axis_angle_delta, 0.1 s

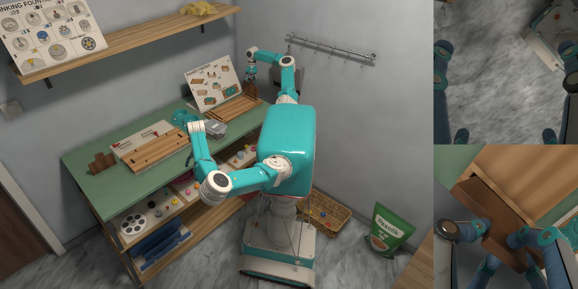R 337 -735 160, 5 -1 -100, 83 -56 5, 43, tips 0 -29 122, 10 0 116, 0 28 123, -9 0 115. L 366 267 251, 0 0 -100, 0 -100 0, 126, tips 0 73 123, 73 0 123, 0 -73 123, -73 0 123. Base. Camera -28 1147 1167, 26 -73 -64, -96 -28 -7

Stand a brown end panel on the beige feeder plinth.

right position: -0.1 0.0 -0.1; gripper: 2.9; thumb: 0.0 2.9 -1.6; index: -1.6 -0.4 -1.1; middle: -0.1 -3.7 -2.3; ring: 1.6 -0.4 -1.2
left position: 0.0 0.0 0.0
